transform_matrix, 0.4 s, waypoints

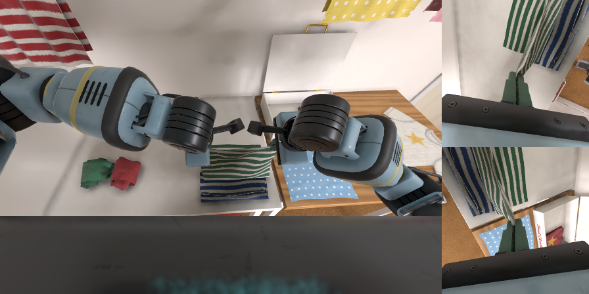R 416 -148 352, 43 3 -90, 90 6 44, 2. L 410 53 354, 44 3 -90, -90 -6 -44, 2. Base. Head 0 55. Camera 144 0 737, 57 0 -82, 0 -100 0
right matrix: -0.062 0.898 0.435 0.416 0.998 0.057 0.025 -0.148 -0.002 0.435 -0.900 0.352; gripper: 0.002
left matrix: 0.063 -0.898 0.435 0.410 -0.998 -0.057 0.028 0.053 0.000 -0.436 -0.900 0.354; gripper: 0.002
base: 0.000 0.000 0.000
head: 0.000 0.959

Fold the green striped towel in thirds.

right matrix: -0.062 0.957 0.284 0.381 0.998 0.060 0.015 -0.151 -0.003 0.284 -0.959 0.316; gripper: 0.000
left matrix: 0.064 -0.956 0.286 0.374 -0.998 -0.063 0.012 0.051 0.007 -0.286 -0.958 0.317; gripper: 0.000
head: 0.000 0.957
